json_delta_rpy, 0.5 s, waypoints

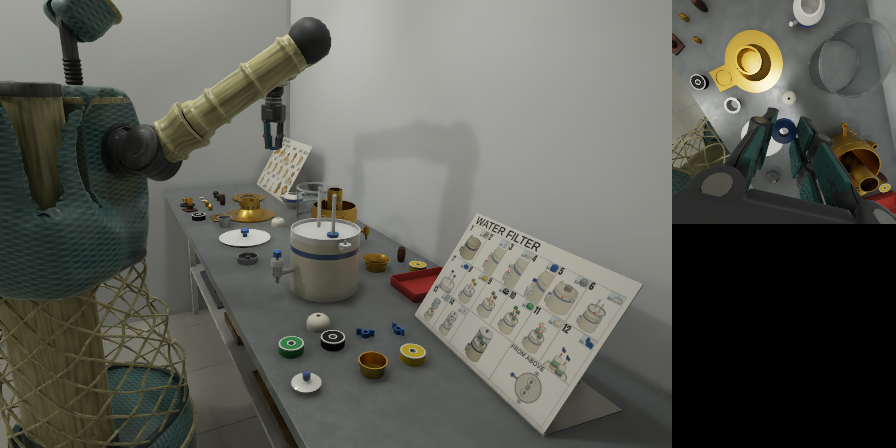R 627 -305 327, 0 0 -100, 11 -99 0, 27. Base. Camera -890 -1081 557, 90 30 -31, 33 -94 4

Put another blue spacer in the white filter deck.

{"arm": {"position": {"x": -1.8, "y": -2.6, "z": 0.9}, "rotation": {"roll": -0.1, "pitch": -0.4, "yaw": -0.5}, "grip": 0.00}, "base": {"forward": 2.1, "left": -0.1, "turn_left": -9.5}}
